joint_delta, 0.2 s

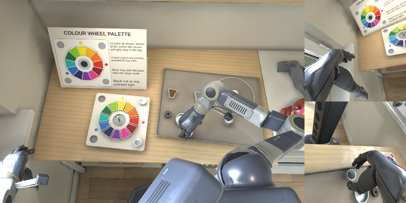R joints 72 72 -103 100 107 -80 -92, 330 -221 810, 0 0 -100, -45 89 0, 44, tips 15 17 124, 24 76 126, 7 76 125, -10 40 66, -21 39 59. L joints -91 -66 145 128 83 -113 20, 316 353 1052, 0 0 -100, -100 0 0, 96, tips 15 12 123, 21 -106 124, 4 -106 125, -13 -107 122, -28 -104 102. Torso joints 526. Base. Camera 70 39 1847, 39 -13 -91, -33 -95 0

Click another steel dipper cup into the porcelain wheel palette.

R498489491490490506492494t500505500i500495500m500496500r500500500l500500500 B500500500
